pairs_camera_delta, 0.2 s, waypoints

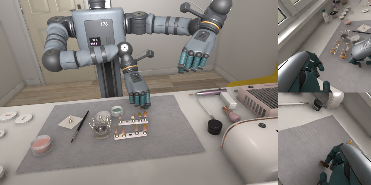R 9 53 700, 3 86 51, 44 45 -78, 11, tips 17 28 106, 17 66 108, 6 43 74, -10 40 66, -21 39 59. L 147 -66 586, -14 81 57, 56 -41 72, 15, tips 17 -26 106, 18 -67 107, 6 -43 74, -10 -40 66, -22 -39 60. Camera 384, -5 -88 -47

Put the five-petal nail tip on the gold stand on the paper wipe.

R: position x=+0 y=+2 z=+1 rotation rx=+0.1 ry=+0.0 rz=+0.0 grip=+1 thumb thumb_x=+0 thumb_y=+0 thumb_z=+0 middle middle_x=+0 middle_y=+0 middle_z=+0 ring ring_x=+0 ring_y=+0 ring_z=+0 little little_x=+0 little_y=+0 little_z=+0 | L: position x=+0 y=+0 z=+0 grip=+1 thumb thumb_x=+0 thumb_y=+0 thumb_z=+0 index index_x=+0 index_y=+0 index_z=+0 middle middle_x=+0 middle_y=+0 middle_z=+0 ring ring_x=+0 ring_y=+0 ring_z=+0 little little_x=+0 little_y=+0 little_z=+0
